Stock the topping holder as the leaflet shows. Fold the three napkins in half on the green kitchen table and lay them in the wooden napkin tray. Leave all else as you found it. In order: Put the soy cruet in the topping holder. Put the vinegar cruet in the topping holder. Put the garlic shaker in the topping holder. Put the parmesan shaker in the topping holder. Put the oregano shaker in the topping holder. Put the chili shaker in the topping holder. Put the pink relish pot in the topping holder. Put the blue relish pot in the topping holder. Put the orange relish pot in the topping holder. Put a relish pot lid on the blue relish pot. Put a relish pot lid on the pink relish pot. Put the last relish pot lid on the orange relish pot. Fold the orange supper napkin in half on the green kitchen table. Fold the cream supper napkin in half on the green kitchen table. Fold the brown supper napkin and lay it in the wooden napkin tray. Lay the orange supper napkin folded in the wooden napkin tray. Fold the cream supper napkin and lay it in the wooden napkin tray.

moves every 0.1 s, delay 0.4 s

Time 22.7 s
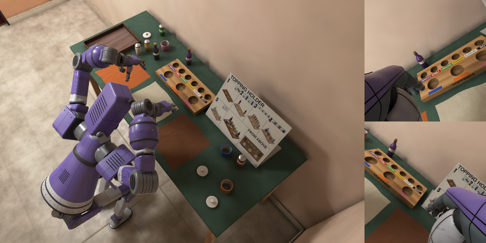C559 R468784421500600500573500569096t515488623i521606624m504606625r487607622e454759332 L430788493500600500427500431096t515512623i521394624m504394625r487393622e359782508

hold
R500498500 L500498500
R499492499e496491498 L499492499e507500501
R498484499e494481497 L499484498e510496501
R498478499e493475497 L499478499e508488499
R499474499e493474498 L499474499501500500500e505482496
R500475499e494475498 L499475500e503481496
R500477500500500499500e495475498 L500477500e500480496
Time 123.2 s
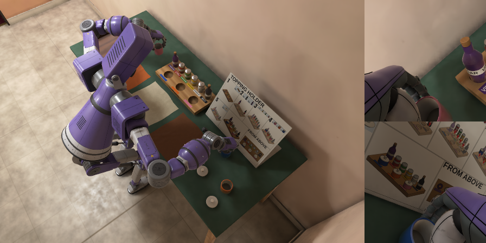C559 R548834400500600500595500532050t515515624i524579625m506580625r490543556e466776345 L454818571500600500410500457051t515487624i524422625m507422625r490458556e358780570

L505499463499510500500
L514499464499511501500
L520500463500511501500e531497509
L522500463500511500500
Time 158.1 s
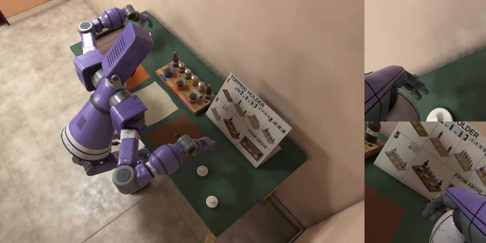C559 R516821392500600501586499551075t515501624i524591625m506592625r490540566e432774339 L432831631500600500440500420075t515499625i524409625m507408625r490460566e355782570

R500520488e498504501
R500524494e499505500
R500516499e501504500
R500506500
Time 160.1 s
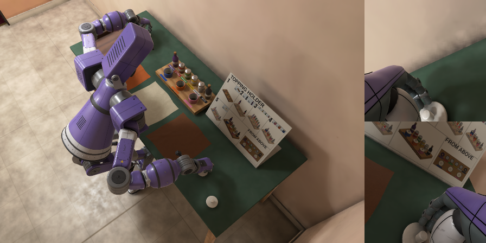C559 R516839374500600500592500540034t515521624i524571625m506570625r490540566e425777339 L432839631500600500440500420032t515478624i524431625m507430625r490460565e355784570

Rt499500501i500498500m500498501 Lt500500501i500501501m500502501
Rt500504501i500494500m500496501 Lt500497500i500503500m500504500
Rm500495500 Lt500496500i500504500m500505500
Rt500506500i500494500m500494500 L500501500t500495500i500505500m500505500
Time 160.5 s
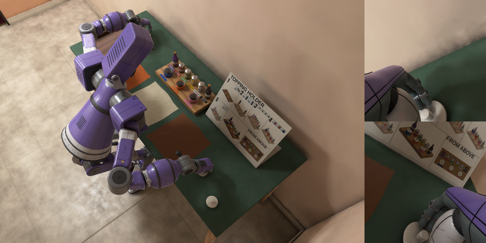C559 R516839374500600500592501540028t515525624i524569625m506569625r490540566e426777339 L432840631500600500440500420029t515475624i523431625m507430625r490460566e355784570

Rt500507500i500494500m500494500 Li500504500m500505500
Rt500507500i500494500m500495500 Lt500496500i500505500m500505500
Rt500507500i500494500m500494500 Lt500496500i500505500m500505500
Rt500507499i500494499m500494499 Lt500496500i500505500m500505500
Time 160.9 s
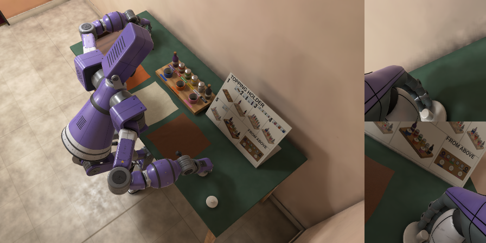C559 R516839374499600500592501540020t515528625i524563626m506564625r490540567e426777339 L432840631500600500440500420022t515472624i524435625m507435625r490460566e355784570

Rt500503499i500499499m500494499 Lt500495500i500505500m500505500
Rt500507498i499496499m500498499r500500499 Lt500495500i500505500m500500499
Rt501513496i498494498m500496498r500500497 Lt500499500i500505500
Rt502518494i498491497m499494496 Lt500497499i500502499m500503499
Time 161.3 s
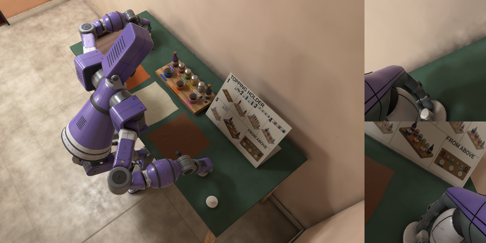C559 R516839374499600500592501540009t515533625i524558626m506558626r490540567e426777339 L432839631500600500440500420014t515469624i524440625m507440626r490460566e355784570

Rr500500497 Lt501492497i499503498m499507498r500500499
Rr500500497 Lt501486495i498505497m499509497r500500497
Rr500500497 Lt502485495i498507498
Rr500500497 Li499507498r500500497
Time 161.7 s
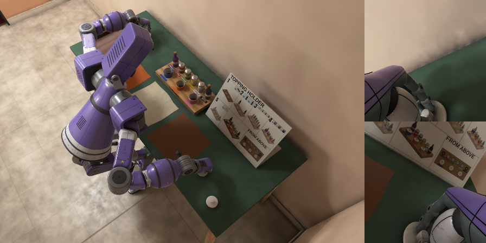C559 R516839374499600500592501540007t515534625i524557626m507557626r490540565e426777339 L432839631500600500440500420010t515467625i524444626m507441625r490460566e355784570

Lt501486496r500500497
Rr500501497
Lr500500497
R501499500 L500499500
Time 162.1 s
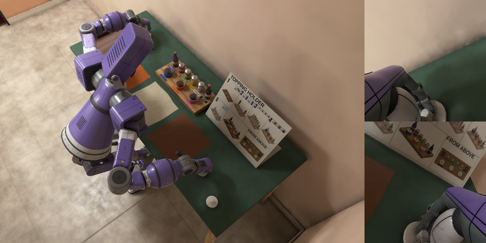C559 R516839374499600500592501540006t515535625i524556626m506556625r490540561e426777339 L432840631500600500440500420007t515465624i523444625m506443625r490460563e355784570

R501490500r500501498e498501500 L500491500r500499497
R500481500e495499500 L500481500
R500475500e495496500 L500475500
R500475501e497494500 L500474500r500499498
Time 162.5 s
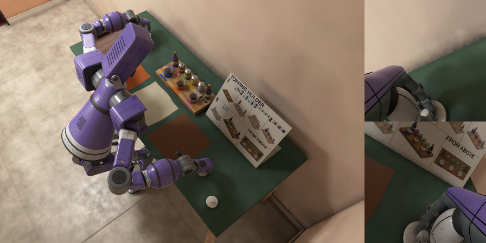C559 R516839374499600500592501540006t515535625i524556626m506556625r490541558e426777339 L432839631500600500440500420006t515465624i524445625m506443625r490460560e355784570

R500477504e499495500 L501477497
R500481508500499500500 L501480492500501500500
R500487514500496500500 L502486485500503500500
R501492520500494500500 L503490479500505500500
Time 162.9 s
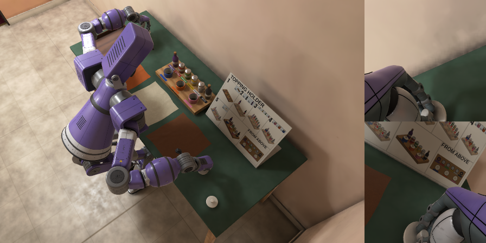C559 R516831374500600500592500540006t515535625i524557626m506556625r490542556e425776340 L432832631500600500440500420006t515465624i524445625m506443625r490459557e355783569

R501495526500493500500 L504494475500506500500
R501496529500492500500 L504495472499507500500
R501496531500492500500 L505496470499507500500
R501496531500493500500e519502499 L504495469500507500500
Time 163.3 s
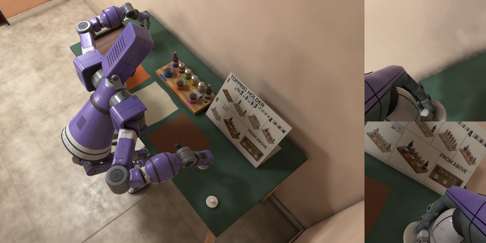C559 R516824379500600499590500543006t515535625i524557626m506556625r490542556e426775340 L432825627500600500438500422006t515465624i524445625m506443625r490458556e353781569

R501496532501492500500 L504495468500507501500
R501496533501491499500 L504495467499507501500
R501497534500491500500 L505495467499508500500
R501496535500492500500 L505495466500508500500
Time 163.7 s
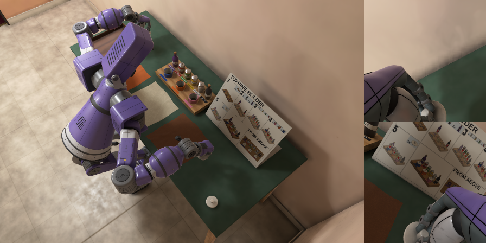C559 R517822392500600499584501553006t515535625i524557626m506556625r490542556e434773339 L434822613500600500430501429006t515465624i524445625m506443625r490458556e348780567

R502496535501492500500 L505495465500508500500
R502496535501491499500 L505495465499508500500
R501496537500490500500e534505507 L505495464499508500500
R501495537500491500500e536505510 L505495464500508500500
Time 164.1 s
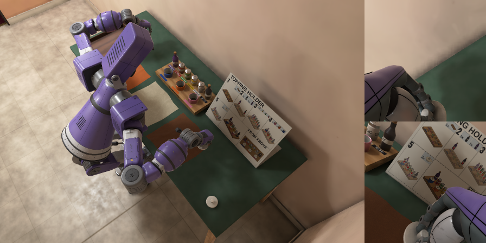C559 R517821405500600499578501563006t515535625i524557626m506556625r490542556e442774339 L436820601500600500423500436006t515465624i524445625m506443625r490458556e345780566

R501495537500491500500e536506511 L506495464500508500500
R501496536501491500500 L508496465499509500500
R501496536501491500500 L512498466499509500500
R501496535500491500500 L515499469499510500500
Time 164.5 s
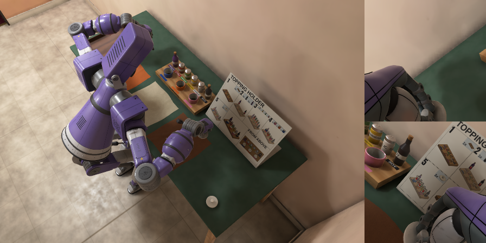C559 R518819420500600500569500572006t515535625i524557626m506556625r490542556e455774342 L438818586500600500416500445006t515465624i524445625m506443625r490458556e343779565

R500497534500491499500t501516494i498491496m500495498r500501500 L517499470500510500500
R499497535500491499500 L518500469500510500500e519498508
R495498533500492500500 L517500471500510500500e518496508
R493499533500492500500 L517499471499510500500e521498507
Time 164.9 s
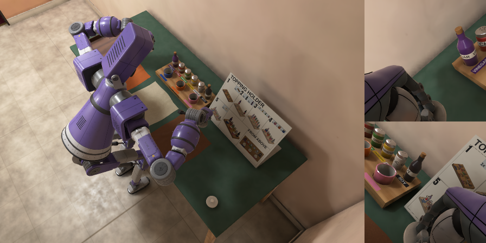C559 R518818435500600500559500581006t515535625i524557626m506556625r490542556e471776347 L442817571500600500410500456006t515465624i524445625m506443625r490458556e345779566

R492500531500491500500 L517500471499510500500t500487495i498507497r500499500
R492499531501491500500 L517500472500510500500
R491501530501492500500 L516500474500509500500
R491501529500493500500 L517500475500508500500
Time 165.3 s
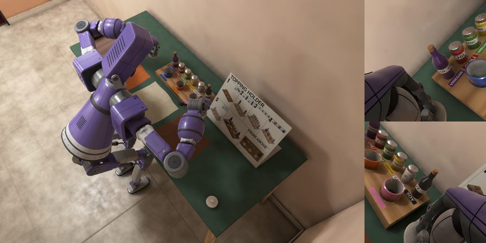C559 R517817451500600500547500588006t514536624i524556625m506557625r490543556e487779358 L450817557500600500404500471006t515465624i524445625m506443625r490458556e354779569

R492501527500493500500 L518500478499508499500
R493500527500492500500 L519501480499508499500
R493500527500492500500 L520501481500508500500
R493500526500493500500e515500524 L520501482500508500500e525499502
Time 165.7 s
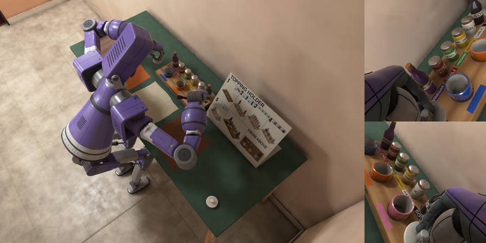C559 R514817463500600500537500593006t514536624i524556625m506557625r490543556e494780365 L456817547499600500401499483006t514465624i524445625m506443625r490457556e362779571

R494502523500494500500 L518503484500507499500e521499501
R494505520500494500500 L516506486500506499500
R496511515 L512512491500504500500
R498514511 L509514495
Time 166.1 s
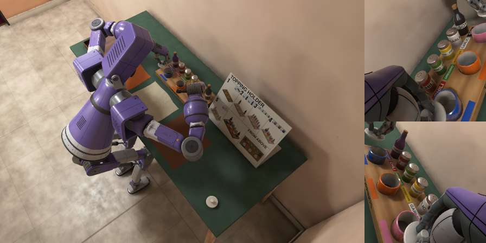C559 R510817474500600500527500596006t514536624i524556625m506557625r490543556e502782376 L464817539500600500400500495006t514465624i524445625m506443625r490457556e373780573

R499510506 L505510497
R499504502
hold
Rt502516495i498490497
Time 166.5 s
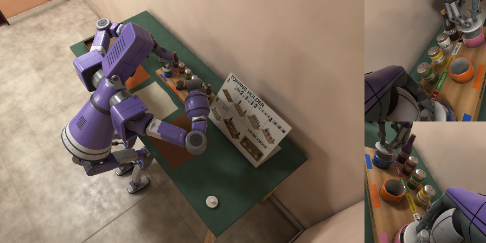C559 R509820482500600499520501598006t514536624i524556625m506557625r490543556e506783384 L470821534500600500400500502006t514465624i524445625m506443625r490457556e381780573

R500500500500499500500
R500501499 L500501500
R500502499 L499503500499501500500
R499504500 L499504500
